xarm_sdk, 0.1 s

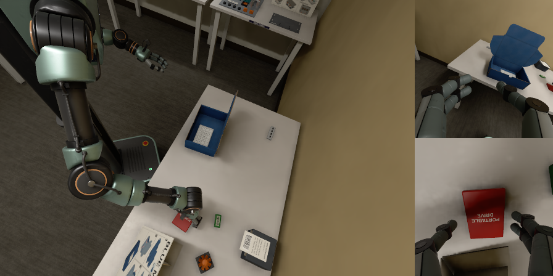R 276 -599 837, -8 -7 -99, 63 -77 0, 96, tips 0 -57 146, 12 56 147, -12 56 147. L 341 132 1013, 76 -51 -40, -43 -86 27, 43, tips 0 31 145, 12 -29 146, -12 -30 146. Base. Camera 209 -706 1753, 27 43 -86, 94 -31 14
right.set_servo_cartesian([275.9, -598.7, 837.0, -180.0, 5.9, 39.2])
right.set_gripper_position(645)
right.move_thumb(0.0, -56.7, 145.8)
right.move_index(11.5, 56.3, 147.0)
right.move_middle(-11.5, 55.9, 146.7)
left.set_servo_cartesian([341.2, 131.6, 1013.3, 146.4, -60.9, 3.6])
left.set_gripper_position(293)
left.move_thumb(0.0, 30.9, 145.1)
left.move_index(11.5, -29.4, 146.2)
left.move_middle(-11.5, -29.7, 146.3)
base.move(0.0, 0.0, 0.0)

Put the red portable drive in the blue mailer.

right.set_servo_cartesian([280.4, -599.1, 816.8, -180.1, 6.0, 39.4])
right.set_gripper_position(643)
right.move_thumb(0.0, -56.6, 145.9)
right.move_index(11.5, 56.0, 147.0)
right.move_middle(-11.5, 55.6, 146.8)
left.set_servo_cartesian([341.5, 131.7, 1013.2, 146.2, -60.9, 3.8])
left.set_gripper_position(294)
left.move_thumb(0.0, 31.0, 145.0)
left.move_index(11.5, -29.5, 146.1)
left.move_middle(-11.5, -29.8, 146.2)
base.move(0.1, -0.1, 0.0)
